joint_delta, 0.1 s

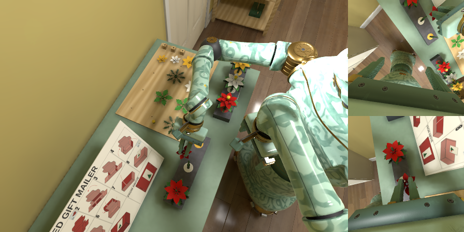R joints 101 33 -77 102 -126 86 -7, 592 -57 914, 31 38 -87, 77 -64 0, 14. L joints 137 18 -84 102 -99 122 -134, 411 28 1071, 0 0 -100, 0 -100 0, 110. Torso joints 184. Base. Camera 658 184 1696, -7 -45 -89, -97 24 -4

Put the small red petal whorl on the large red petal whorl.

R507412487426471495531497 L500500500500500500500500 B500500500
